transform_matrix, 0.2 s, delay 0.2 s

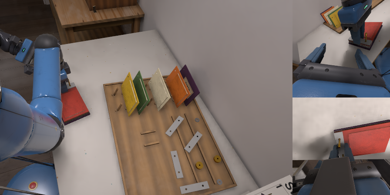R 421 73 40, 1 -1 -100, -50 -87 0, 23. L 471 163 83, 26 -89 -37, -87 -5 -50, 94. Base. Camera 71 -415 758, 55 19 -81, 46 -88 11
right matrix: 0.869 -0.495 0.009 0.421 -0.495 -0.869 -0.005 0.073 0.010 0.000 -1.000 0.040; gripper: 0.023
left matrix: -0.423 -0.867 0.263 0.471 -0.451 -0.050 -0.891 0.163 0.786 -0.496 -0.370 0.083; gripper: 0.094
base: 0.000 0.000 0.000

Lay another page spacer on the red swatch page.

right matrix: 0.869 -0.495 0.008 0.420 -0.495 -0.869 -0.006 0.073 0.010 0.001 -1.000 0.041; gripper: 0.038
